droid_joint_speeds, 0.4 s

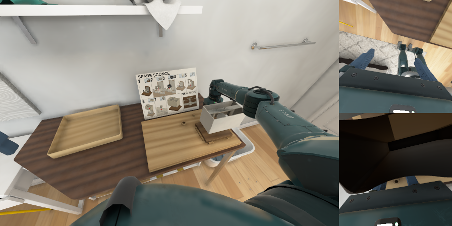R joints 73 37 -91 29 -87 78 -7, 561 -463 45, -9 1 -100, 3 100 1, 44. L joints 114 72 -79 125 -63 112 -121, 311 293 378, 0 0 -100, 0 -100 0, 110. Torso joints 459. Base. Camera 108 -26 573, 70 -23 -68, -31 -95 0

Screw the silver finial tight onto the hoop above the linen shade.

[0.00, 0.00, 0.00, 0.00, 0.00, 0.00, 0.00, 1.00, 0.00, 0.00, 0.00, 0.00, 0.00, 0.00, 0.00, 0.00, 0.000, 0.000, 0.000, 0.000]
